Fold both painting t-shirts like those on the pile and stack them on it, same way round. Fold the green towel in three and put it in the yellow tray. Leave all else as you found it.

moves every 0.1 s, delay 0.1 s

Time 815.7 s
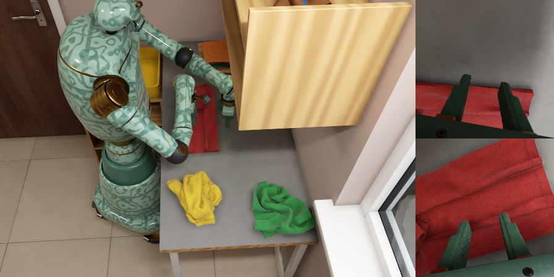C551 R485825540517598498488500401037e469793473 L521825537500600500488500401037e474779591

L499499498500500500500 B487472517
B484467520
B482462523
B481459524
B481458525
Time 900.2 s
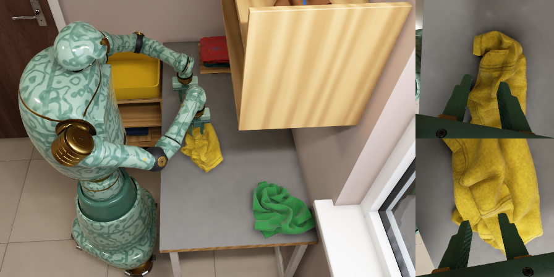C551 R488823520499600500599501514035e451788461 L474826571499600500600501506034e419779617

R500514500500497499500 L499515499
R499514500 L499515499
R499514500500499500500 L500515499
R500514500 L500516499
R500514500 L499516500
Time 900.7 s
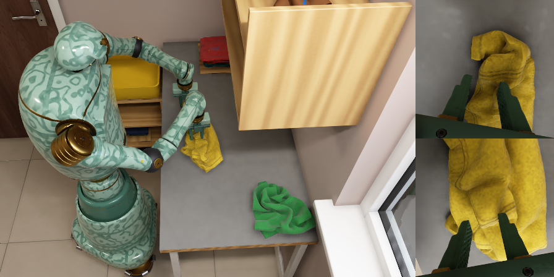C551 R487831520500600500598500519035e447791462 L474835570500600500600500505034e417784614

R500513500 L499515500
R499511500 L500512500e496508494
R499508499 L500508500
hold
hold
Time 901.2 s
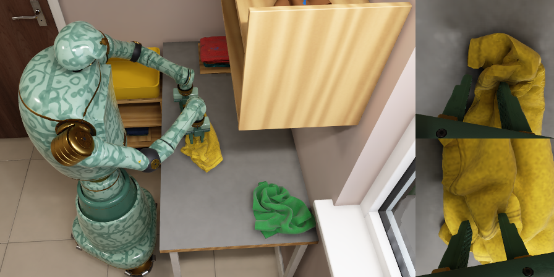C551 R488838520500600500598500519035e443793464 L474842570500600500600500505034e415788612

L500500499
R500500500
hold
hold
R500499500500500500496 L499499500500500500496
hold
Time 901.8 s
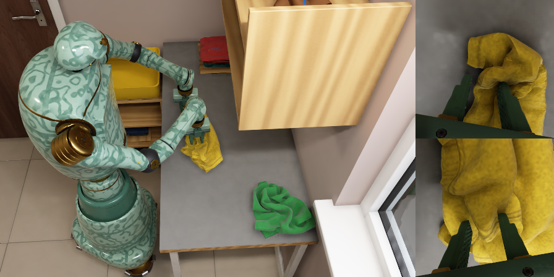C551 R488838520500600500598500519035e443793464 L474843570500600500600500505034e415788612

R499499500500500500496 L500500500500500500496
R499500500 L500500500
R500500500500500500496 L500499500500500500496
hold
R500499500501500500496 L500499500500500500496
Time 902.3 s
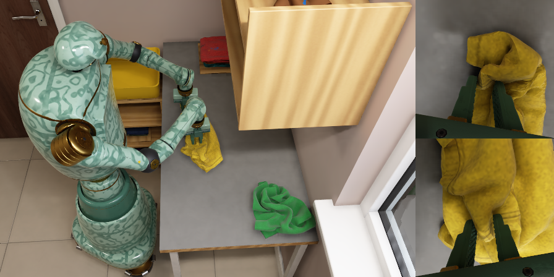C551 R488838520500600500598500519023e443793464 L474843570500600500600500505022e415788612

hold
R499500499500500500496 L499500500500500500496
hold
R500500500500500500496 L500500500500500500496
hold
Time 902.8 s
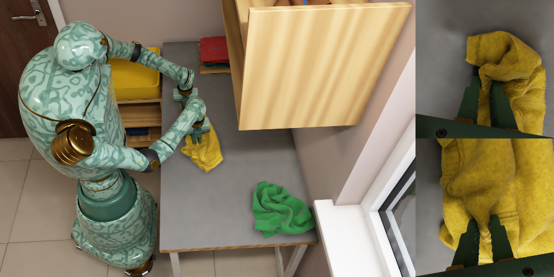C551 R487838520500600500598500519015e443793464 L474843570500600500600500505014e415788612

R500499500500500500497 L500499499500500500497
hold
R499499500500500500497 L499500500500500500497
hold
hold
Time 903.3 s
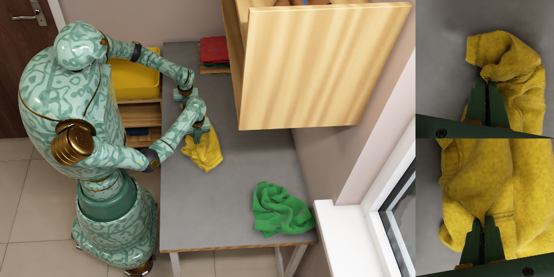C551 R488838520500600500598500519003e443793464 L474843570500600500600500505002e415788612

L500499500
hold
R500500500500500500506 L500499500500500500506
hold
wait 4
R499493499500501499490 L500492500500500500490
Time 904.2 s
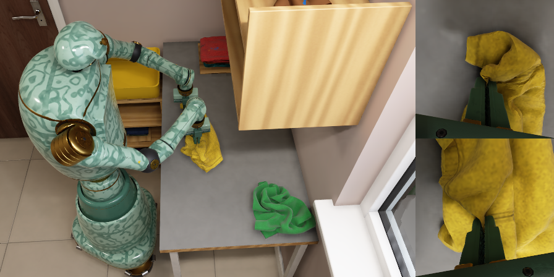C551 R488838520500600500598500519003e443793464 L474843570500600500600500505002e415788612

R499485499 L501483500
R499477498500502500500 L502472500
R499471498500503501500 L503465499
R499466498500503501500 L503462499
R499466497499503500500 L503462500
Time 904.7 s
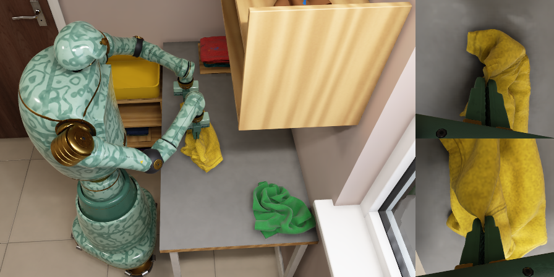C551 R487827519500600501599499515003e447791462 L475830570501600500600499505002e418783615

R499466497500503499500 L505462500500500499500
R500466497500503498500 L506462500500500497500e511482506
R502465497500502494500 L506462500500500494500e507484506
R503463497501502490500 L508461500501500490500e504484507
R503463497501502489500 L508461499501500488500e504485506
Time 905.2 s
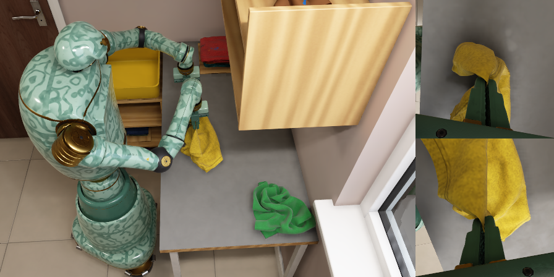C551 R488809518508600501599492511003e456783457 L478809570507600500600493505002e424772619

R504462497501502489500 L509461498501500488500
R504463496501502488500 L510461498500500488500
R504463496501502488500 L510461498500500488500
R504462495501502488500 L510461497501500488500
R504461495501502488500 L510461496501500488500
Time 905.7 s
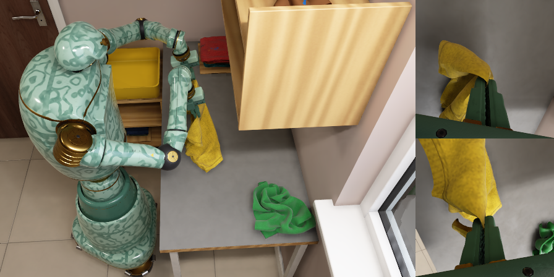C551 R490789516529596502595471507003e464772452 L483789569529596501595471505002e426764622

R505461494501502487500 L511461496501500487500e508489499
R505462494501501487500 L511462497501500486500e508492497
R506463494501501486500 L511462495501500485500
R508463493501500485500 L511462494501500485500
R509464492501500485500 L511463493501500485500
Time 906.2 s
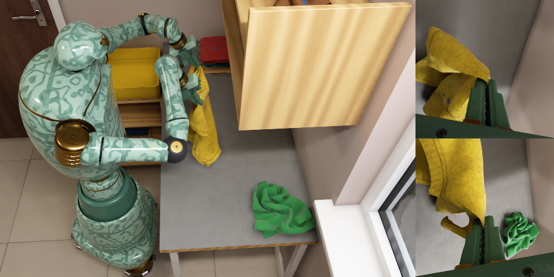C551 R492768513553585503585447504003e471755448 L489768567552585503585448504002e431757621

R510463491501500485500 L512463492501500484500
R511463490501500484500 L512463491501500484500e513497492
R512463489500500484500 L512463490501500484500
R513464489500500484500 L512464489501500484500
R513465489501500485500 L512465489501500484500
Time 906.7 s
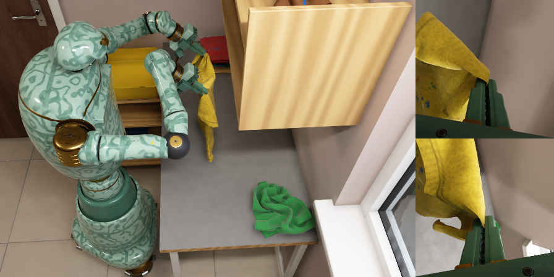C551 R498748508574567504567426504003e474742442 L496748562574567504567426503002e437753618

R511471491501500487500 L510471490501500487500
R508478493501500490500 L507479493500500490500e510502490
R504488496 L503489496e506504494
R501496499500501498500 L500496499500500498500
hold
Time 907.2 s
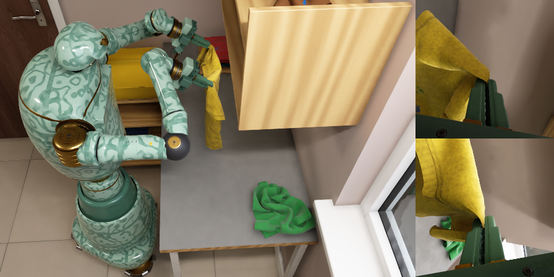C551 R503737504585553505553415502003e474737438 L500737558585553504553415503002e443752613

hold
hold
hold
hold
hold
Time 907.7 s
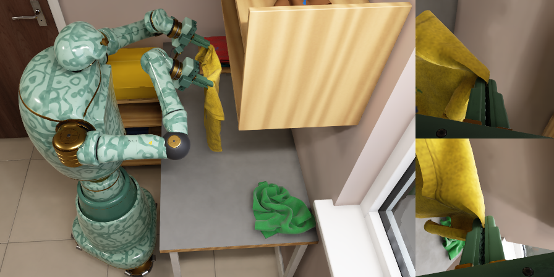C551 R503737504585553504553415502003e474736438 L500737559585553504553415503002e443752613

hold
hold
hold
hold
hold
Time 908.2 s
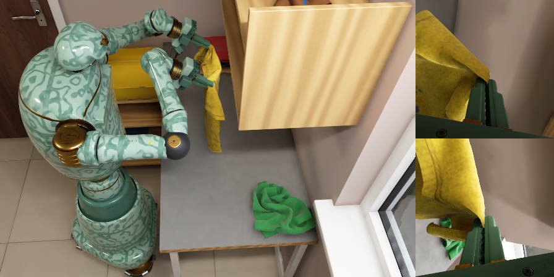C551 R503737504585553504553415502003e474736438 L500737559585553504553415503002e443752613

hold
hold
hold
hold
hold
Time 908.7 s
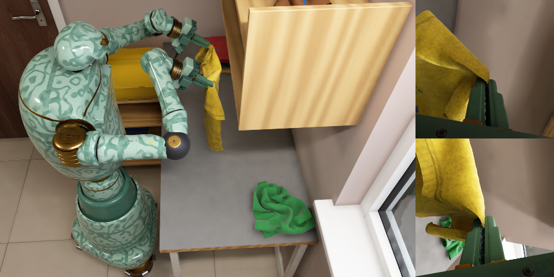C551 R503737504585553504553415502003e474736438 L500737559585553504553415503002e443752613

hold
hold
hold
hold
hold
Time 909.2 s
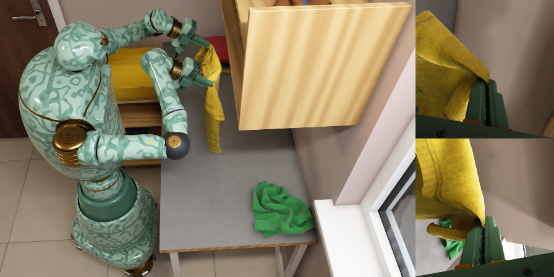C551 R503737504585553504553415502003e474736438 L500737559585553504553415503002e443752613

hold
hold
hold
hold
hold
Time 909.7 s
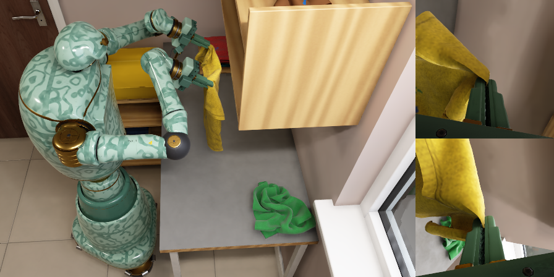C551 R503737504585553504553415502003e474736438 L500737559585553504553415503002e443752613

hold
hold
hold
hold
hold
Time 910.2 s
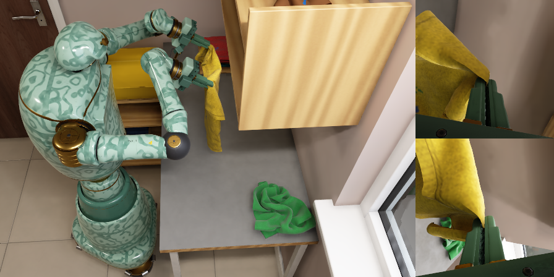C551 R503737504585553504553415502003e474736438 L500737559585553504553415503002e443752613

hold
hold
hold
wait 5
B498500500
B489499500
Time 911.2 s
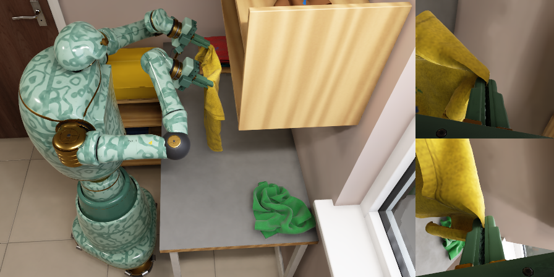C551 R503737504585553504553415502003e474736438 L500737559585553504553415503002e443752613

B475496499
B464494499
B461494500
B469496500
B486498500
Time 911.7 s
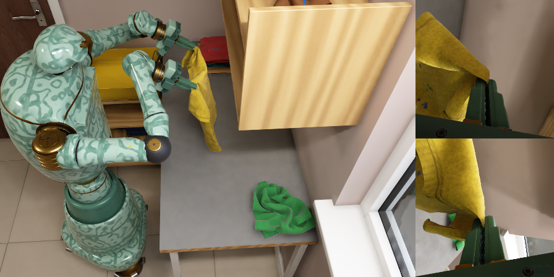C551 R486737500585552504552415502003e460736435 L483737555585553504553415503002e430752610

hold
hold
hold
hold
hold
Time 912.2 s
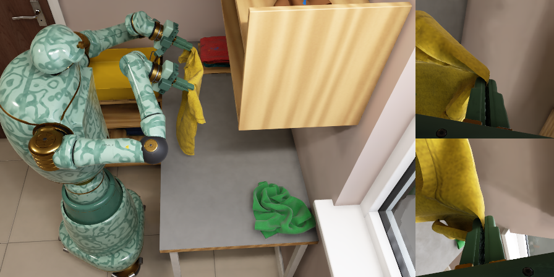C551 R485737500585553504553415502003e457736434 L483737555585553504553415503002e427752609

hold
hold
hold
hold
hold
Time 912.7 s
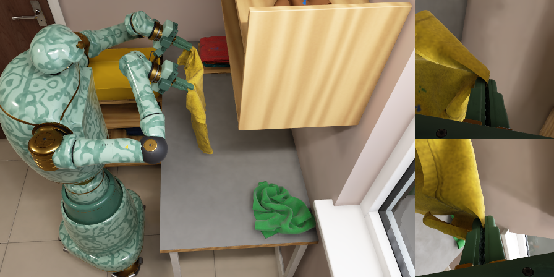C551 R486737500585553504553415502003e457736434 L483737555585553504553415503002e427752609

hold
R498501496503502500500 L505501496502502499500
R495502492506504501500 L511502492504505498500
R494503487509506501500 L517503486506507498500
R493504485511508502500 L522504482507509497500
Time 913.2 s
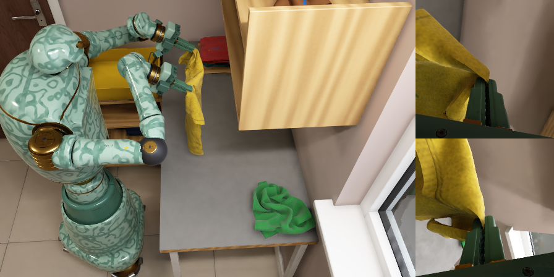C551 R484738498584553504554416495003e457736433 L486738553585552502552415497002e428755607

R492504484512508502500 L523504480507510496500
R492504484512508502500 L523504480508510496500
R492504485512509502500 L522504479508511496500
R493505485512509502500 L522504478508511496500
R494505486512509502500 L521504477508511496500e506510484
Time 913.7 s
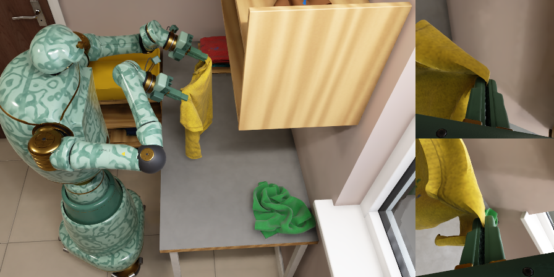C551 R480741490583555503553421468003e456735425 L499741542588547493545414476002e433763597

R495504487513509502500 L520504476508511496500
R495504487513508502500 L520504476508511496500
R496504488512508502500 L519505476508510496500
R497505489512509502500 L518504475508510496500
R498504490512509502500 L517504474508511496500
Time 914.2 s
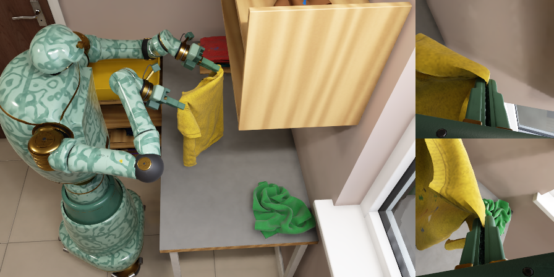C551 R478743483582557504549434443003e455736417 L510743529588544483533417456002e437766589

R498504491512509503500 L517504475508511496500
R499504492512509503500 L517504474507510496500
R499505492511509503500 L516504473507509495500
R499505491511509503500 L515504472508509494500
R499504492511510503500 L515504472508509494500
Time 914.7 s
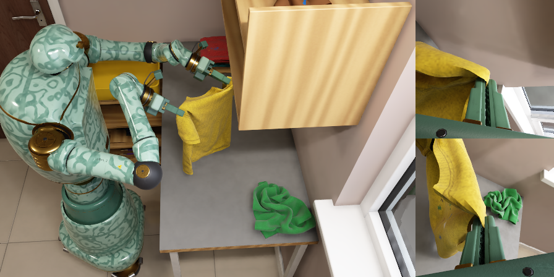C551 R478746478579561503541451423003e454738413 L519746515587540473517422440002e440764582

R500504492511510504500 L515504471508509495500
R501504493511510504500 L514504470508509495500
R500505493511510503500 L514504470508509495500
R500505494511510503500 L513503470508509495500
R500504494511509503500 L513503469508509494500
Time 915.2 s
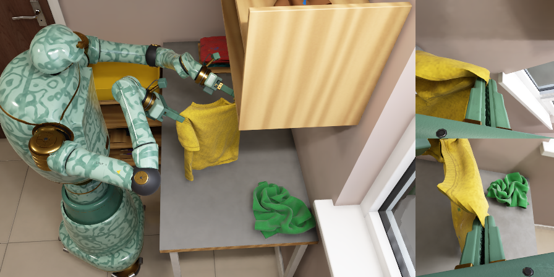C551 R478749474576565502527471408003e453741409 L527749499586537465500432427002e444762573

R501504495511509503500 L512504467507509494500
R501504495511510503500 L512504467507509495500
R502504496511510504500 L511504467508509495500
R502504497510509504500 L510503468508509495500
R501504498508507502500 L508503473506507496500
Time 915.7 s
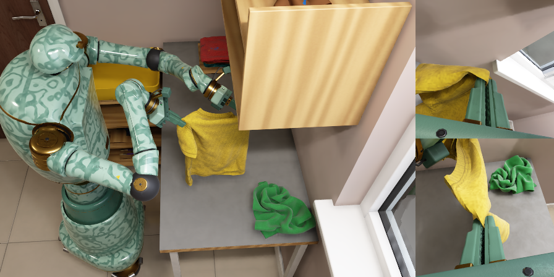C551 R479751472572570503511492401003e452745407 L534751481583535456481444419002e448757562

R501502499506505501500 L505502481504505497500
R500500500504503501500 L502500491
L500499498
R499499500 L499499500
hold
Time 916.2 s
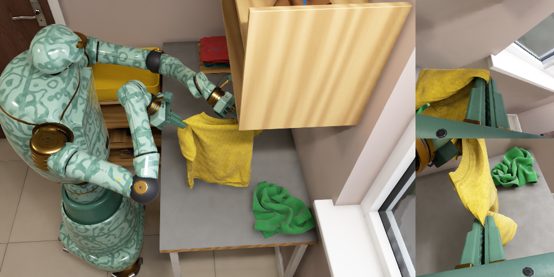C551 R480752471571571504505500400003e451748407 L536752474581534453474449418002e449754555

hold
hold
hold
R498499500
hold
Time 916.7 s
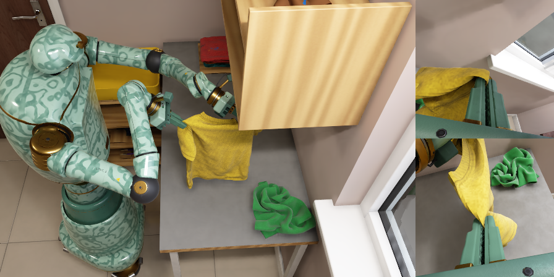C551 R480752471571571504505500400003e451748407 L536752474581534453474449418002e449754555

R499499500
hold
hold
hold
hold
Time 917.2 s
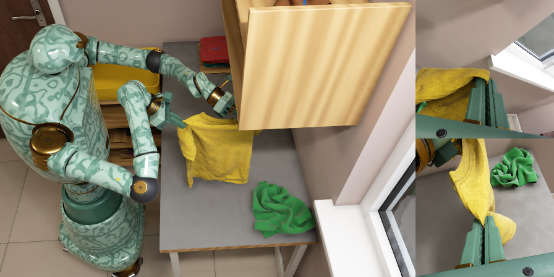C551 R479752471571571504505500400003e451748407 L536752474581534453474449418002e449754555

hold
hold
hold
hold
hold
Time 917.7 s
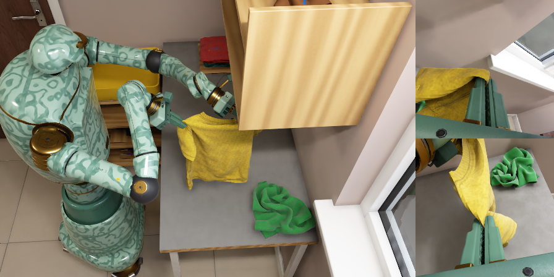C551 R479752471571571504505500400003e451748407 L536752474581534453474449418002e449754555

hold
hold
hold
hold
hold
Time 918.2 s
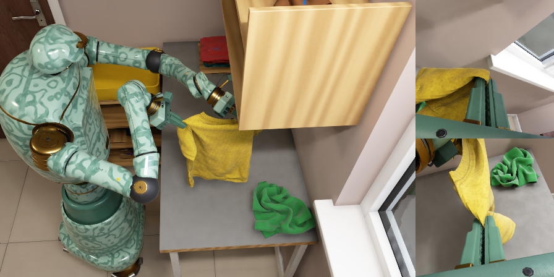C551 R479752471571571504505500400003e451748407 L536752474581534453474449418002e449754555

hold
hold
hold
hold
hold
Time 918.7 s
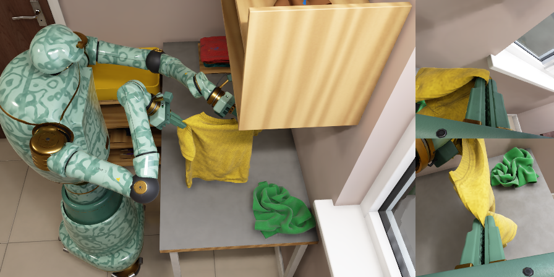C551 R479752471571571504505500400003e451748407 L536752474581534453474449418002e449754555

hold
L500499500504501498500
L500499500507503496500
L500499500510505494500
L500499501513506492500
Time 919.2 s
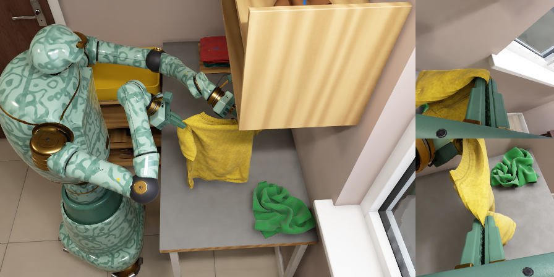C551 R479752471571571504505500400003e451748407 L536752474581534453470455416002e449753556

L500499501515506492500
L500500500515506492500
L500499500515506492500
L500499500515506492500
L500499500514506492500
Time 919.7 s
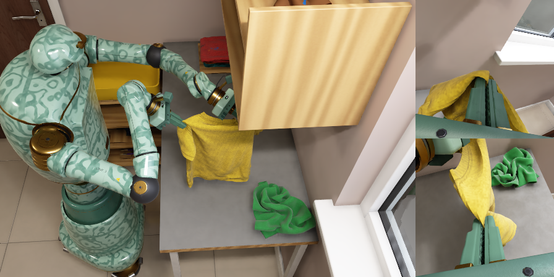C551 R479752471571571504505500400003e451748407 L536752474581535453455485412002e450748557

L501499500515506491500
L501499501515506491500
L500499500514507492500
L500500500515507492500
L500499500515506492500
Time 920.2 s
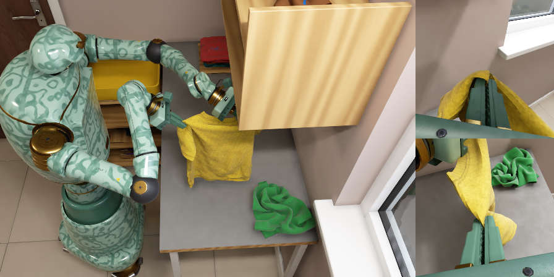C551 R479752471571571504505500400003e451748407 L537752474581534453445516418002e450744559

L500499500515506492500
L500499500514506492500e500495501
L500499500511505493500
L500499500508503495500
L500499500505502497500
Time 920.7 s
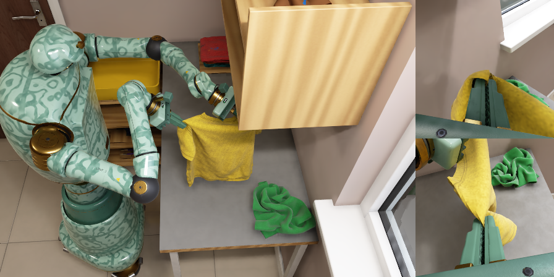C551 R479752471571571504505500400003e451748407 L537752474581534453442543431002e450740559

hold
hold
hold
hold
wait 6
R501504499501500501500 L502504499
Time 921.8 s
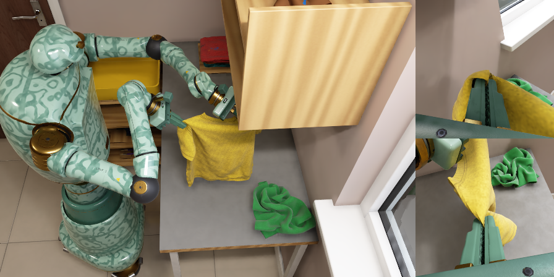C551 R479752471571571504505500400003e451748407 L537752474581534453442546433002e450739559

R503509498502500503500 L504510498500500499500
R504516497503499505500 L505517497499500498500
R502521497503498507500 L503521498499500498500
R494522500504498508500 L495522500500500501500
R486520503504499508500 L487520503501499505500
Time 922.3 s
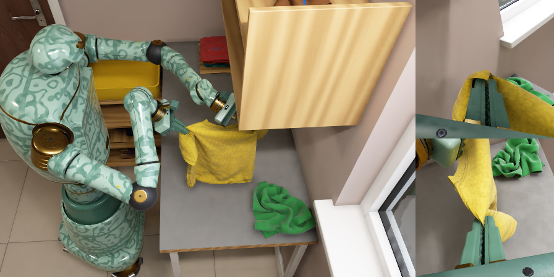C551 R481760470564577509507505400003e449758407 L539760473582533452442546432002e450744557

R480518505503499507500 L482517505501499507500
R479517507503498507500 L479516507501499507500
R481514511502499506500 L481515511501499506500
R483513516502499505500 L484514516501499506500
R486513520501499504500 L487513519501499505500
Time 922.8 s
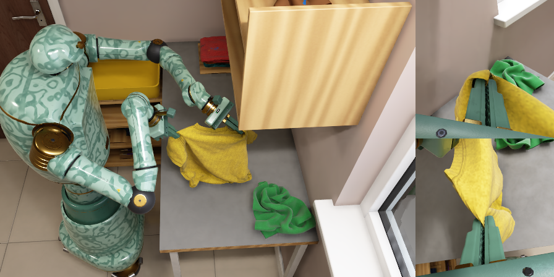C551 R472769474554583514508512401003e447766408 L530769477578542455439540432002e449748564

R489513521501499503500 L489513521501499505500
R493512521501500503500 L493513522501499505500
R495513522500500504500 L495513522501499505500
R496513522499500504500 L496513522501499505500
R496513522499500504500 L496513523501498504500
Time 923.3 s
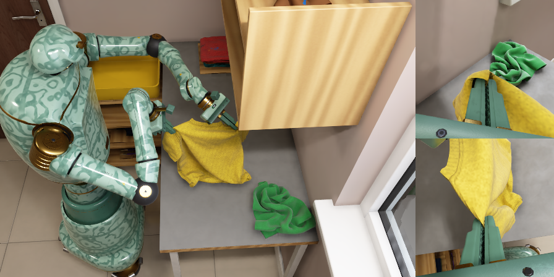C551 R468777486548587515508513401003e448770417 L525777489575550457437536431002e447749574

R496512522499500504500 L497513523500498504500
R496512522499500504500e501503520 L497512522500499504500
R496512523499499504500 L497512522501499505500
R497512523499499503500 L497513522501498505500
R497512522499500503500 L498512522501498505500
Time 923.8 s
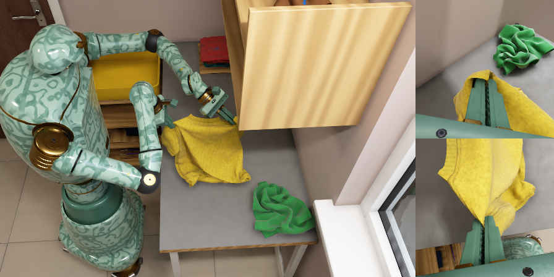C551 R466784498541590513508511401003e449772429 L524784501572556460436531430002e444750583

R497512521499500504500 L498513522501498504500
R498512521499500504500 L498512522501498504500e494504512
R498512522499500504500 L498512522502498505500
R498512523499500504500 L498512522502498505500
R498511521500500504500 L499511522501498504500
